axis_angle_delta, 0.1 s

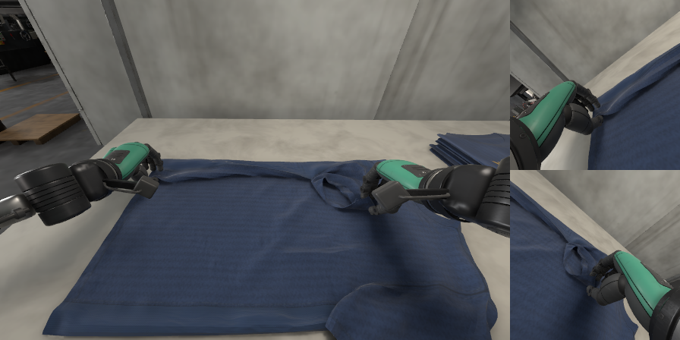R 519 -230 40, 25 -1 -97, 97 -2 25, 17, tips 15 32 123, 21 64 126, 5 64 125, -12 63 122, -28 66 110. L 618 236 31, 50 -1 -87, -87 2 -50, 17, tips 15 -32 124, 21 -64 126, 3 -64 126, -13 -64 122, -28 -67 110. Base. Head 0 18. Camera 245 0 331, 79 0 -61, 0 -100 0

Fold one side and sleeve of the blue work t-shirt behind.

right position: -0.2 0.0 0.1; gripper: 3.2; thumb: 0.0 -0.8 0.1; index: 0.0 0.6 -0.1; middle: -0.1 0.6 0.0; ring: 0.0 0.6 0.0; little: 0.1 0.5 -0.1
left position: -0.3 0.0 0.0; gripper: 3.2; thumb: 0.0 0.9 0.0; index: 0.0 -0.6 -0.1; middle: 0.1 -0.6 0.0; ring: 0.1 -0.5 0.0; little: 0.0 -0.4 -0.1
base: 0.0 0.0 0.0
